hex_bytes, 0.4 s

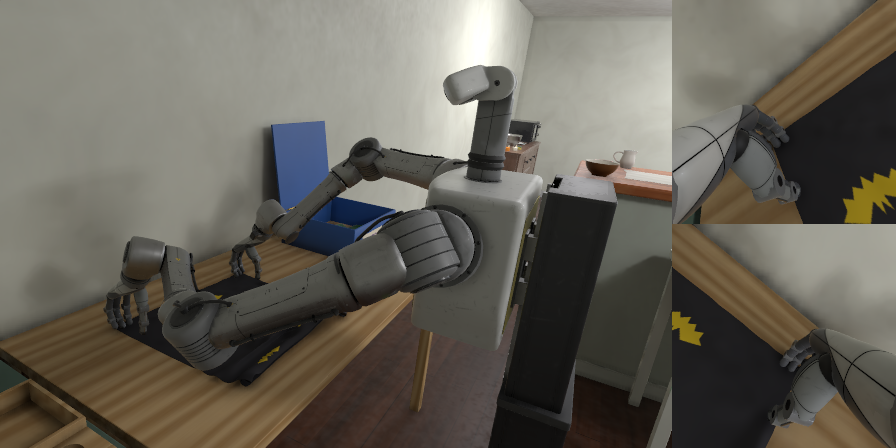R -247 624 1343, 11 99 -6, -87 13 48, 64, tips 12 10 134, 24 90 135, 6 91 135, -11 92 132. L -465 624 998, 11 99 -7, 83 -13 -55, 63, tips 12 -11 134, 25 -90 136, 7 -91 136, -11 -93 131. Base. Camera 1426, 2 31 95, 100 -7 0

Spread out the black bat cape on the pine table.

7E990F7E17FF8017BC5BD80080080080D8167FF80280E8108008008007E57487F58008008005EE8008008007FB7EB7F08027EF806800800800800800800
